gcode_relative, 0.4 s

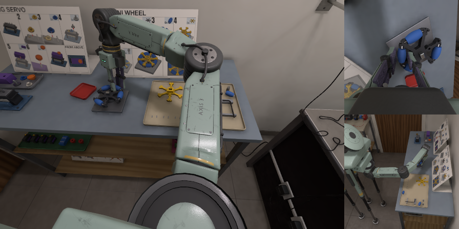R 669 362 58, -21 8 -97, -92 32 22, 28. Base. Camera 229 16 488, 60 13 -79, 21 -98 0

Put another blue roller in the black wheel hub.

G91 G1 X1.4 Y-3.8 Z12.8 A-0.4 B-0.1 C-1.3 S28.4
